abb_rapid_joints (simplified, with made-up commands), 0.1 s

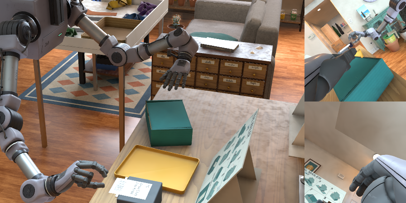R joints 10 43 46 5 61 43, 536 -617 929, 97 16 -21, 21 3 98, 31, tips 15 24 124, 22 70 126, 5 70 125, -11 40 66, -27 38 60. L joints 48 -5 71 57 -107 -64, 602 47 935, -4 -34 -94, 5 94 -34, 27, tips 56 -104 75, 30 -140 101, 5 -151 105, -20 -145 97, -44 -119 89. Torso joints 388. Base. Camera 969 -1666 1781, -23 86 -46, 96 27 2
T_ROB_R: MoveAbsJ [9.7,42.8,45.9,4.9,61.3,42.7], v10, fine, tool0;
T_ROB_R: g_MoveTo 30.9;
T_ROB_R: Set_thumb [15.1,23.7,124.4];
T_ROB_R: Set_index [22.5,69.6,125.6];
T_ROB_R: Set_middle [5.0,69.7,124.9];
T_ROB_R: Set_ring [-11.3,40.3,66.1];
T_ROB_R: Set_little [-27.0,37.5,59.6];
T_ROB_L: MoveAbsJ [48.5,-5.2,70.7,57.0,-107.0,-64.5], v10, fine, tool0;
T_ROB_L: g_MoveTo 27.0;
T_ROB_L: Set_thumb [55.7,-103.6,74.7];
T_ROB_L: Set_index [29.9,-140.4,100.7];
T_ROB_L: Set_middle [5.0,-150.9,105.4];
T_ROB_L: Set_ring [-20.1,-144.6,97.1];
T_ROB_L: Set_little [-43.6,-119.4,88.8];
Set_torso [388.0];
Set_base [0.0,0.0,0.0];

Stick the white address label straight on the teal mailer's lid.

T_ROB_R: MoveAbsJ [8.2,43.9,49.1,6.5,59.2,42.5], v150, fine, tool0;
T_ROB_R: Set_thumb [14.9,24.2,124.5];
T_ROB_R: Set_index [22.7,69.6,125.7];
T_ROB_R: Set_middle [5.0,69.2,125.2];
T_ROB_R: Set_ring [-11.3,40.3,66.2];
T_ROB_R: Set_little [-27.0,38.3,59.8];
T_ROB_L: MoveAbsJ [49.1,-5.2,71.5,57.3,-107.7,-63.3], v150, fine, tool0;
T_ROB_L: g_MoveTo 27.3;
T_ROB_L: Set_index [29.8,-143.3,96.9];
T_ROB_L: Set_middle [5.0,-153.9,101.2];
T_ROB_L: Set_ring [-20.1,-144.0,97.7];
T_ROB_L: Set_little [-44.5,-121.8,85.6];
Set_torso [367.3];
